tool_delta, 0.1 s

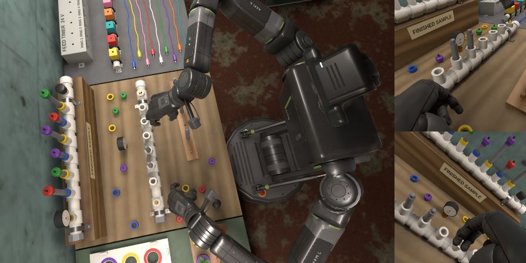R -105 827 278, 0 100 0, -98 0 -19, 31, tips 14 24 124, 24 70 125, 6 70 125, -10 40 66, -22 39 59. L -40 947 64, 15 88 44, 95 0 -32, 26, tips 15 -18 125, 15 -76 126, 6 -44 75, -10 -40 66, -21 -39 59. Base. Camera 991, 0 96 28, 100 0 0

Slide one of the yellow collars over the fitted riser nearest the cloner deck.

R500500500500500500499t500500500i500500500m500500500r500500500l501500500 L489501517500500500493t501493499i500505499m500500499r500500499l500500500 B500500500
